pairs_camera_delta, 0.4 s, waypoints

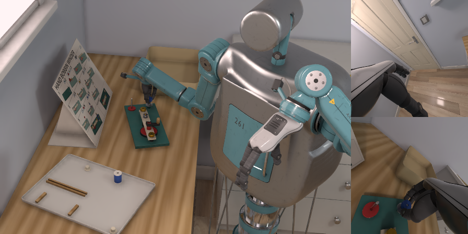R -113 -82 2152, -6 83 55, 36 -50 79, 21, tips 15 28 124, 24 63 126, 6 64 125. L 182 116 1082, -5 83 55, 76 -33 56, 96, tips 15 12 123, 21 -106 124, 4 -106 125. Base. Camera 1188, 5 -83 -55

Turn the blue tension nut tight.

R: position x=+0 y=-2 z=-1 rotation rx=-1.2 ry=+17.0 rz=+10.5 grip=-15 thumb thumb_x=+1 thumb_y=+11 thumb_z=-3 index index_x=-1 index_y=-6 index_z=-2 middle middle_x=+0 middle_y=-5 middle_z=-3 | L: position x=+0 y=+0 z=+0
